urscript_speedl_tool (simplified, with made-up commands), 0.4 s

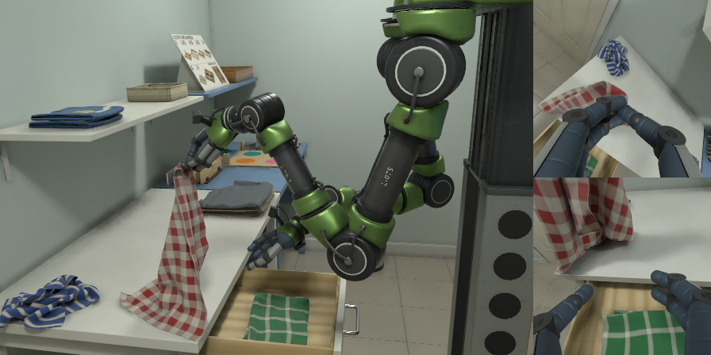R -48 534 1108, -82 57 4, 4 0 100, 70, tips 0 -44 146, 12 43 146, -12 43 147. L -189 264 1065, -69 71 15, -28 -46 84, 0, tips 0 4 145, 12 -4 147, -12 -4 147. Base. Camera 1451, -1 28 96, 100 3 0

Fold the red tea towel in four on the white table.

right: speedl(in_tool([0.000, 0.000, 0.000, 0.00, 0.00, 0.00]), a=5)
right: rq_move(113)
right: set_thumb([0.000, 0.000, 0.000])
right: set_index([0.000, 0.000, 0.000])
right: set_middle([0.000, 0.000, 0.000])
left: speedl(in_tool([0.000, 0.000, 0.000, 0.00, 0.00, 0.00]), a=5)
left: rq_move(255)
left: set_thumb([0.000, 0.000, 0.000])
left: set_index([0.000, 0.000, 0.000])
left: set_middle([0.000, 0.000, 0.000])
set_base([0.000, 0.000, 0.000])
